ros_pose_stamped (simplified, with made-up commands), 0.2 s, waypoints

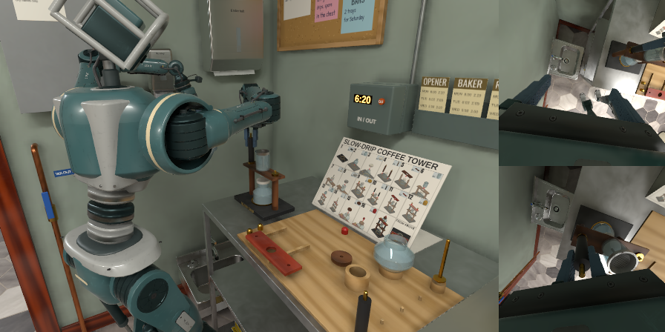R 570 -23 245, -2 0 -100, 16 -99 0, 24. L 511 226 348, 24 -19 -95, -40 -91 8, 110. Base. Camera -385 -722 566, 76 56 -33, 59 -81 -2
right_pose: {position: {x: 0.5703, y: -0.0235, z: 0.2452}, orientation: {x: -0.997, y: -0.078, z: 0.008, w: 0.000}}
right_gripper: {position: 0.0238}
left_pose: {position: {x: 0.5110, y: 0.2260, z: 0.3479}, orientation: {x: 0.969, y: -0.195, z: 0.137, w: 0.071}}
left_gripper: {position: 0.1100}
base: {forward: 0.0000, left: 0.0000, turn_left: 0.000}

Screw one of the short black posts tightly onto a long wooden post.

right_pose: {position: {x: 0.5705, y: -0.0249, z: 0.2452}, orientation: {x: -0.982, y: 0.191, z: 0.011, w: -0.001}}
right_gripper: {position: 0.0127}
base: {forward: 0.0001, left: 0.0002, turn_left: 0.000}
